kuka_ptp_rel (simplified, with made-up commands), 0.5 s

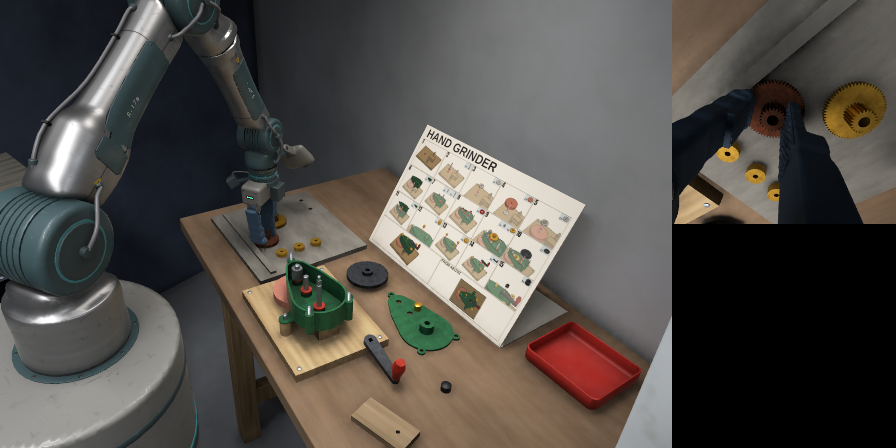R joints -15 47 104 0 28 90, 560 138 32, 1 0 -100, 97 26 1, 29. Torso joints 257. Base. Camera -213 -674 759, 66 52 -54, 62 -78 1

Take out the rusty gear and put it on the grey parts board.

PTP_REL {A1 -0.20, A2 -2.49, A3 -1.12, A4 0.03, A5 3.59, A6 0.16}
GRIP(30.1)
